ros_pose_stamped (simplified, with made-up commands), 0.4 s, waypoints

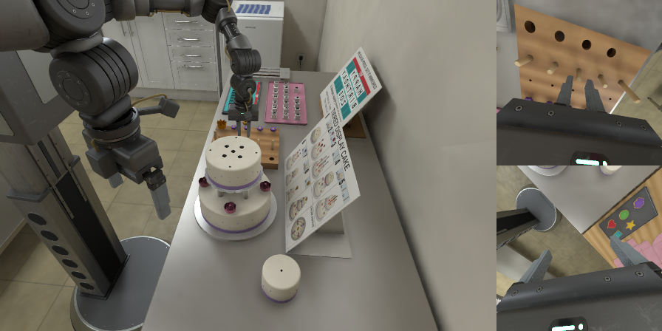R 431 -291 1213, 0 0 -100, 91 -42 0, 110. L 487 346 899, 0 0 -100, -99 -12 0, 24. Base. Camera 670 -595 1579, -13 74 -66, 98 17 0
right_pose: {position: {x: 0.4312, y: -0.2905, z: 1.2132}, orientation: {x: -0.844, y: -0.537, z: 0.001, w: 0.002}}
right_gripper: {position: 0.1100}
left_pose: {position: {x: 0.4870, y: 0.3456, z: 0.8987}, orientation: {x: -0.749, y: 0.662, z: 0.002, w: 0.002}}
left_gripper: {position: 0.0238}
base: {forward: 0.0000, left: 0.0000, turn_left: 0.000}

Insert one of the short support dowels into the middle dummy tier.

right_pose: {position: {x: 0.4314, y: -0.2905, z: 1.2133}, orientation: {x: -0.844, y: -0.537, z: 0.001, w: 0.002}}
left_pose: {position: {x: 0.4865, y: 0.3465, z: 0.8788}, orientation: {x: -0.749, y: 0.662, z: 0.001, w: 0.002}}
base: {forward: 0.0001, left: 0.0000, turn_left: 0.000}
